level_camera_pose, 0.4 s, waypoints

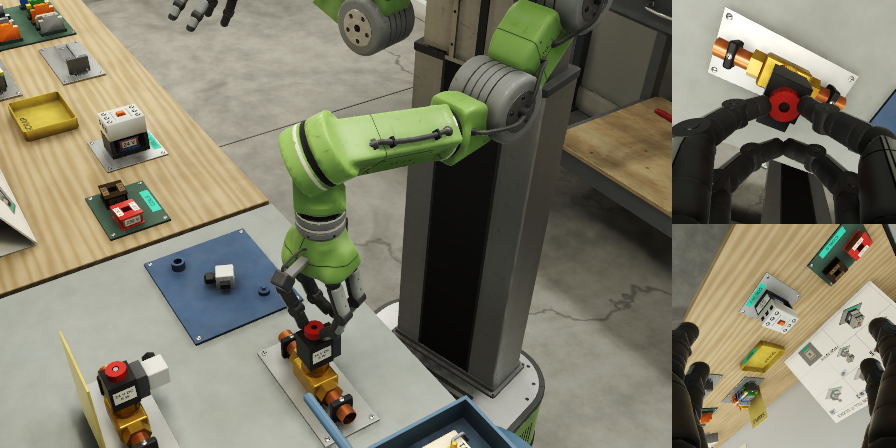R -242 558 1332, -47 86 -19, -25 -34 -91, 126, tips 18 -74 147, 18 74 147, -18 74 147, -18 -74 147. L -19 713 726, 0 100 1, -83 0 56, 18, tips 19 17 146, 18 -17 146, -18 -6 142, -18 6 142. Base. Camera 830, 0 61 79, 100 0 0
R439640583453586481475466409126t500500500i500500500m500500500r500500500 L495678432500600501417500556018t500500500i500500500m500500500r500500500 B500500500

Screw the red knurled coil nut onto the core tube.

L497678429500600500466500594003t500488495i500519492m500507497r500492496
